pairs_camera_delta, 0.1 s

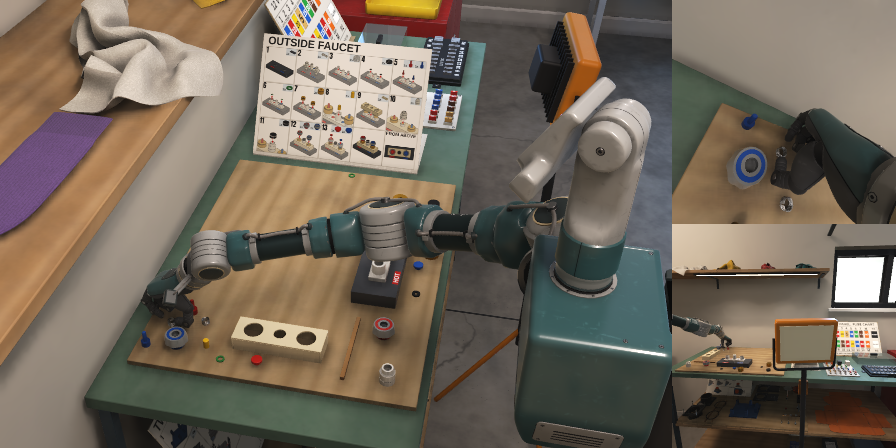R -320 189 1630, 1 79 62, -89 -28 36, 15, tips 17 26 106, 17 68 107, 6 44 75, -10 40 66, -22 39 60. Base. Camera 1152, 0 -80 -60

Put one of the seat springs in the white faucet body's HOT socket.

position x=+0 y=+5 z=+4 grip=+1 thumb thumb_x=+0 thumb_y=+0 thumb_z=+0 index index_x=+0 index_y=+0 index_z=+0 middle middle_x=+0 middle_y=+0 middle_z=+0 little little_x=+0 little_y=+0 little_z=+0 | base forward=+0 left=+0 turn_left=+0.0
